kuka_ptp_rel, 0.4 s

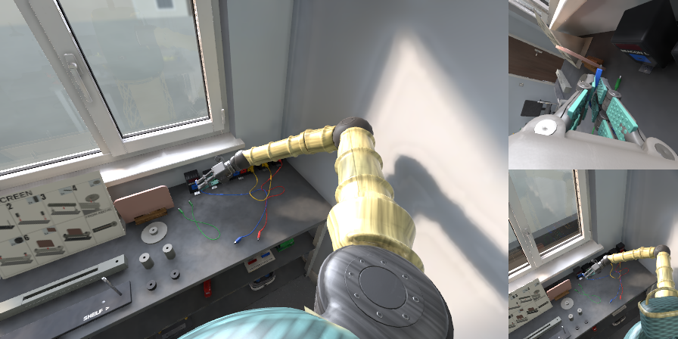R joints 81 66 67 86 -5 -36 -31, 793 -381 128, 40 80 -44, 0 -49 -87, 7. Torso joints 747. Camera 111 -60 844, 54 -53 -66, -70 -72 0

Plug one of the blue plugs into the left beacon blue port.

PTP_REL {A1 -7.44, A2 -2.90, A3 6.50, A4 -7.78, A5 14.08, A6 -9.65, A7 -3.25}
GRIP(0.0)
